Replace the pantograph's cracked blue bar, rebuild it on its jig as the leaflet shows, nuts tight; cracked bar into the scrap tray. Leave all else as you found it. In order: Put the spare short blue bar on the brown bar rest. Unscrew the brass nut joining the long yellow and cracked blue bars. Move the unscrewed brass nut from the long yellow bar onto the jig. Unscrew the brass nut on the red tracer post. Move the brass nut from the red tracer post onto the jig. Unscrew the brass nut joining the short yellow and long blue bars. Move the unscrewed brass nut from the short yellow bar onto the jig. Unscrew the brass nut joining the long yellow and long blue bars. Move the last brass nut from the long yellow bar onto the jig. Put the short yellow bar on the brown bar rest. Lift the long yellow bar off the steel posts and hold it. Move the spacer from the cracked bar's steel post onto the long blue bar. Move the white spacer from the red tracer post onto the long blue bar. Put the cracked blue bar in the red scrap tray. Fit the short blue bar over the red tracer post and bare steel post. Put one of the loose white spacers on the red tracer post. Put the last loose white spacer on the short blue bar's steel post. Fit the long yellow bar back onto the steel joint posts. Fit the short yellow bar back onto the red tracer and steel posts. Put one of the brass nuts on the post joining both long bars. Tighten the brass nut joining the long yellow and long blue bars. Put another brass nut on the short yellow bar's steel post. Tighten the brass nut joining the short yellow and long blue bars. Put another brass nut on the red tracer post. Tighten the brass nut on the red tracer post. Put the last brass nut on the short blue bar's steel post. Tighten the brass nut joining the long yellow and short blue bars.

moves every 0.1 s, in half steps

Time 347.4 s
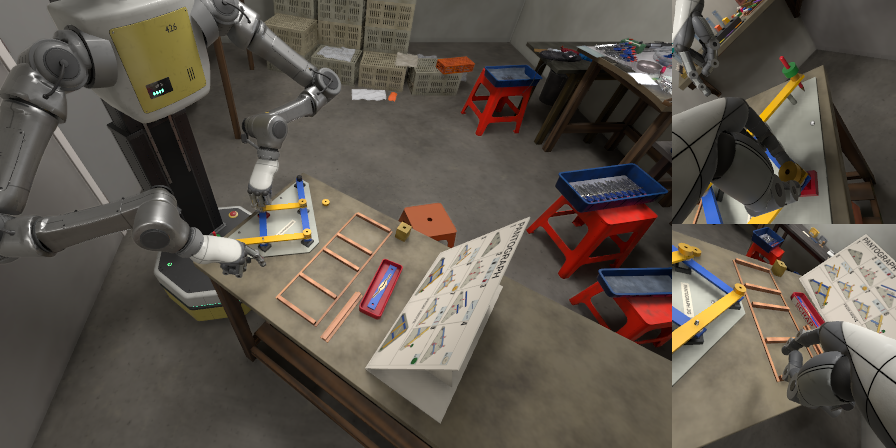C549 R444678366500600500599500516000t527586601i531618631m506544570r489541563e332635357 L448690436500600500525500597009t516467634i517431634m507451568r489453560e491647540

L497498501499552502500t501484495
L497498501499552502500t501484495
L497498501500548500500t501484495
L498496499500528500500t501484495
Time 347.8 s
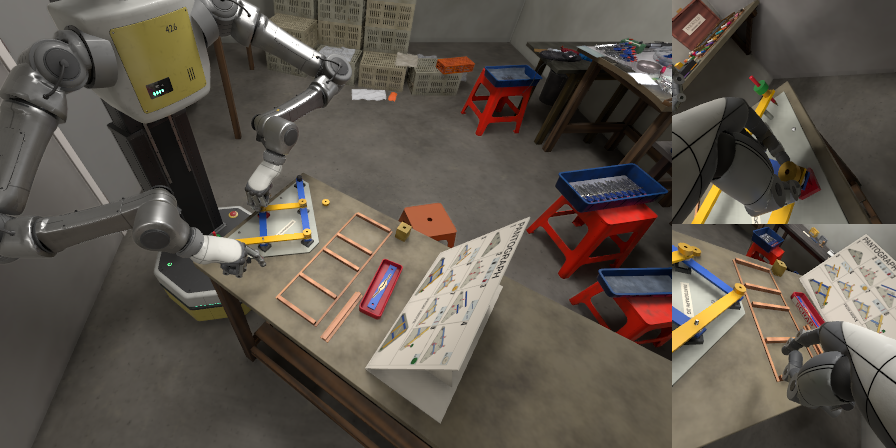C549 R444678366500600500599500516000t527586601i531618631m506544570r489541563e332635356 L448690436501600500557499582009t516466634i517431634m507451568r489453560e500633535

L497496501499510502500t501484495
Lt501484495
L497498501t501484495
Lt500488497i501508498
Lt500496499i500503499
Lt500501500i500499500
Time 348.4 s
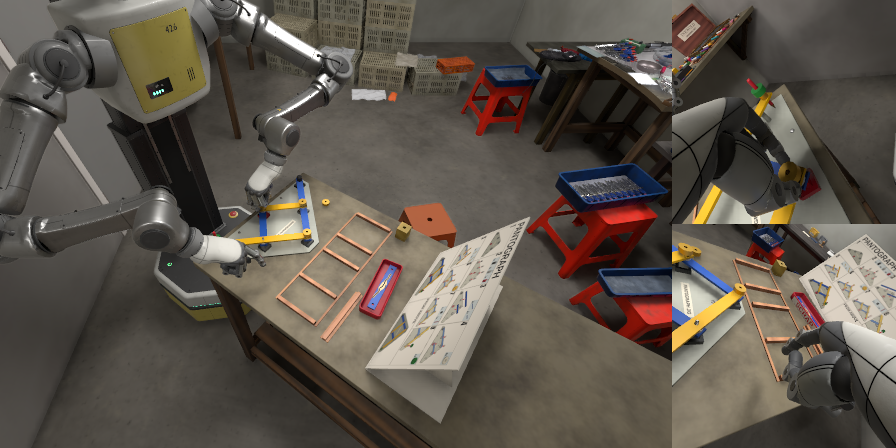C549 R444678366500600500599500516000t527586601i531618631m506544570r489541563e332635356 L448690436500600500558500581011t516468634i517430634m507451568r489453560e501631534

hold
Li500499500
Lt500500499i500499500
Lt500501500i500498500
Li500499500
hold
Li500502500
hold
L499498502500496500500
L499498502500490500500
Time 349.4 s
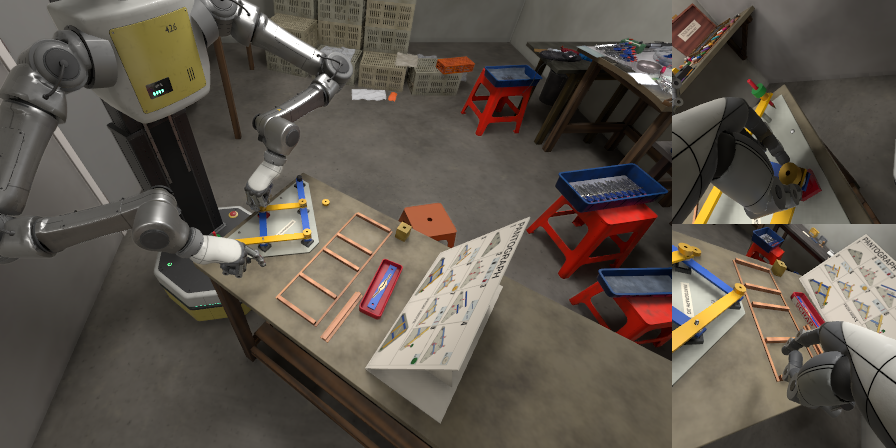C549 R444678366500600500599500516000t527586601i531618631m506544570r489541563e332635356 L448690436500600500557500582013t515470634i517429634m507451568r489453560e501632534

L499500502500480500500
L499500502500472500500
L499498504500468500500
L499498502498466499500t500501500i500499500m500501502r500501502
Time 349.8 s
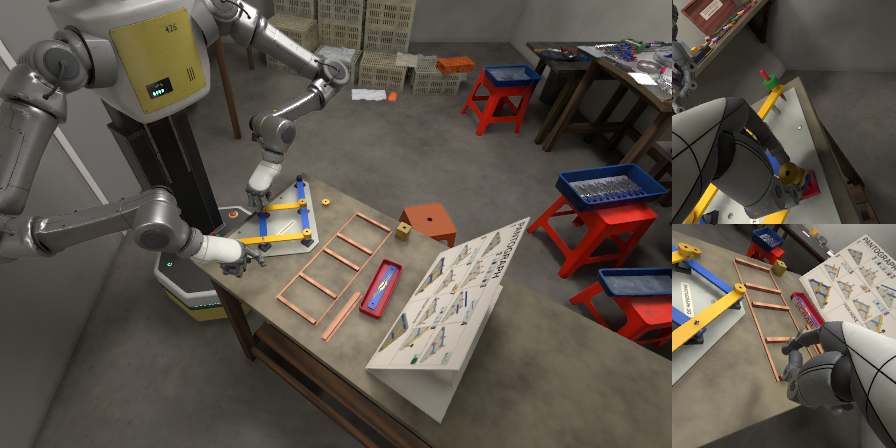C549 R444678366500600500599500516000t527586601i531618631m506544570r489541563e332635356 L448690436499600500541500591013t515470634i517430634m507451568r489453560e497638538

L499498502499464497500t500503500i500497501m500501506r500502506
L499500502501464498500m500501506r500503507
L499498502500464500500t500503500i500497501m499500507r500502507
L499500502500466500500m499500506r500501505e472534501
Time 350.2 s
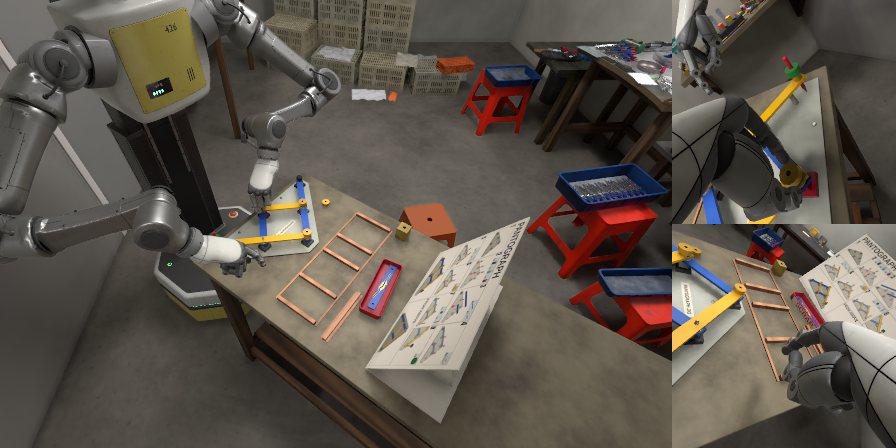C549 R444678366500600500599500516000t527586601i531618631m506544570r489541563e332635356 L448690436499600500515500599017t515473634i517426635m507453574r489456568e490648540

L499500502501466498500m500500505
L499500502499464497500i499499500r500500502
L499498502498464499500m500500502
L499498502500464500500
